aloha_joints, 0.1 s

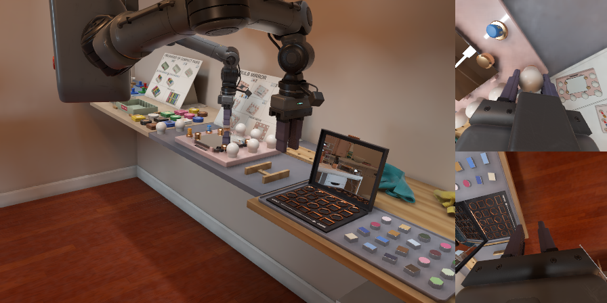R joints 129 62 -126 113 -82 15 28, 430 -370 242, 0 0 -100, -95 -32 0, 30. L joints 92 48 -116 63 -68 12 -98, 559 469 68, 0 0 -100, 42 91 0, 46. Torso joints 491. Base. Camera -4 -1192 543, 31 89 -33, 95 -31 5
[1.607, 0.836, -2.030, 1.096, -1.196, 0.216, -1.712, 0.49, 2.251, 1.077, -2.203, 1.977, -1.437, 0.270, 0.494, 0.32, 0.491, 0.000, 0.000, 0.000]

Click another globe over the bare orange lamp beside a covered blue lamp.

[1.567, 0.826, -2.031, 1.074, -1.158, 0.211, -1.713, 0.38, 2.252, 1.078, -2.203, 1.977, -1.438, 0.270, 0.493, 0.32, 0.491, 0.000, 0.000, 0.000]
